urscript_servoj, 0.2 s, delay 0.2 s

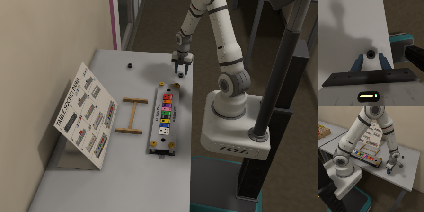R joints 48 29 127 -1 24 48, 333 -309 37, 0 0 -100, -99 11 0, 47. Torso joints 480. Base. Camera 179 1176 1145, 14 -72 -68, -98 -20 1
servoj([0.8447, 0.5082, 2.2141, -0.0097, 0.4217, 0.8404])
rq_move(147)
set_torso([0.480])
set_base([0.000, 0.000, 0.0000])

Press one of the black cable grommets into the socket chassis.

servoj([0.8496, 0.5423, 2.2173, 0.0109, 0.3812, 0.8175])
rq_move(240)
set_base([0.000, 0.000, 0.0002])
